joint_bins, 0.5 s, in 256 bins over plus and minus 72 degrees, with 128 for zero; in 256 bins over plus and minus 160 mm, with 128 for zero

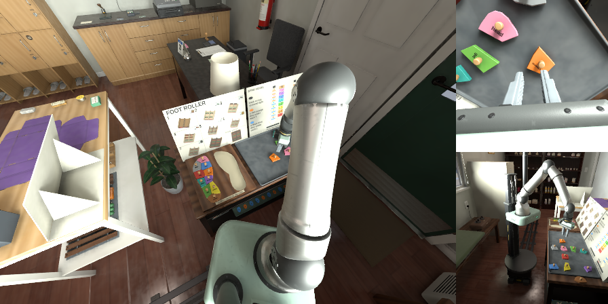R joints -9 36 -15 106 14 39 83, 542 -21 87, 0 0 -100, -99 13 0, 25. Torso joints 492. Base. Head 10 54. Camera 4 162 734, 58 10 -81, 17 -99 0

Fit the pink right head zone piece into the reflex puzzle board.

139 141 123 112 136 132 135 59 128 128 128 128 128 128
